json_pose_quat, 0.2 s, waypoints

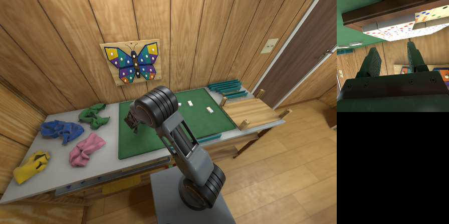R 560 159 82, 70 -36 -62, 46 89 1, 54. Base. Camera 15 144 689, 64 -19 -75, -28 -96 0
{"arm": {"position": [0.560, 0.159, 0.082], "rotation": [0.427, 0.214, 0.873, -0.101], "gripper": 0.054}, "base": [0.000, 0.000, 0.000]}

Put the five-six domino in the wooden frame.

{"arm": {"position": [0.558, 0.118, 0.085], "rotation": [0.382, 0.309, 0.860, -0.136], "gripper": 0.042}}
